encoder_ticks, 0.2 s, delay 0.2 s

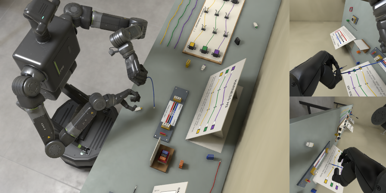R joints 29 28 -51 124 12 -52 -44, 466 -7 137, 90 0 -44, 0 100 0, 11, tips 17 28 106, 18 65 108, 6 43 74, -10 40 66, -22 39 60. L joints 76 19 -46 113 47 -88 -26, 509 14 372, 75 13 -64, -17 99 0, 0, tips 18 -37 107, 19 -52 109, 6 -45 62, -10 -43 56, -22 -42 51. Torso joints 303. Base. Camera 862 -722 1724, -21 43 -88, 92 39 -4
2383,2364,1470,3457,2183,1462,1553,11,17,28,106,18,65,108,6,43,74,-10,40,66,-22,39,60,2911,2268,1530,3339,2578,1052,1750,0,18,-37,107,19,-52,109,6,-45,62,-10,-43,56,-22,-42,51,303,0,0,2048

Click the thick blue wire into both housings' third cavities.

2389,2344,1462,3446,2174,1455,1553,11,17,29,106,18,65,108,6,43,75,-10,40,66,-21,39,60,2911,2268,1530,3339,2578,1052,1750,0,18,-47,102,21,-43,102,6,-45,63,-10,-44,55,-22,-42,51,303,0,0,2048
